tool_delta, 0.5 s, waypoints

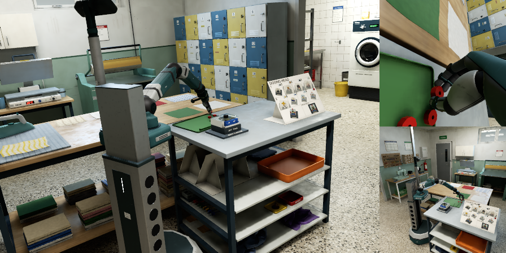R 102 583 2246, 37 93 -1, 4 0 100, 18, tips 15 30 124, 23 63 125, 7 64 125. Base. Camera 624, -2 29 96, 100 8 0

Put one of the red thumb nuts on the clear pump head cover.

R383330490511500527486t501509497i499496499m500496498 B500500500
